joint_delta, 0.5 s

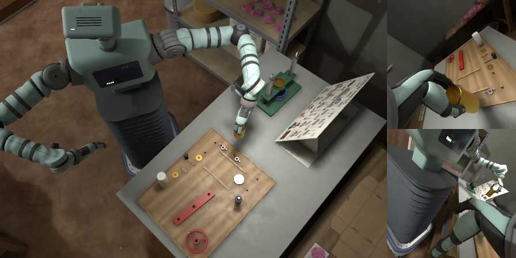R joints 61 80 -65 121 148 -77 -38, 311 -200 177, -27 0 -96, -25 97 7, 81, tips 13 -10 103, 18 89 104, 3 90 105. L joints -5 80 17 110 117 -74 -2, 409 423 211, 0 0 -100, -81 59 0, 41, tips 12 -12 104, 18 -65 105, 3 -65 105. Torso joints 246. Base. Camera 976 129 1447, -44 8 -89, 28 96 -6

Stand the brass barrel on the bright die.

R500500500499500499500500 L363455680363603391364486t500487498i499508499m500505499 B500500500
